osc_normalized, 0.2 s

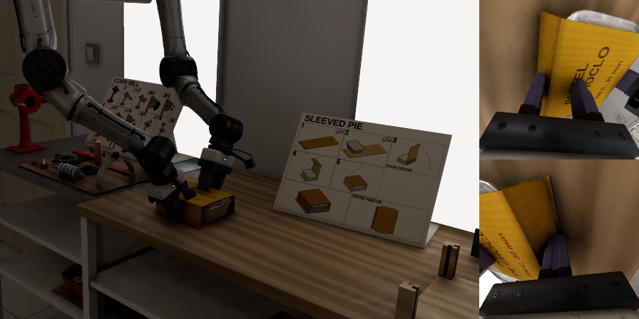R 432 -83 33, -2 37 -93, 4 -93 -37, 0. L 427 58 61, 2 -38 -92, 5 -92 38, 41. Base. Camera 1367 -998 536, -60 76 -27, 77 63 5

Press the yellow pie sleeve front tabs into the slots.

[-0.001, 0.028, 0.001, 0.000, 0.000, 0.000, 1.00, 0.000, 0.005, 0.000, -0.011, -0.005, 0.000, 0.16, 0.000, 0.000, 0.000]
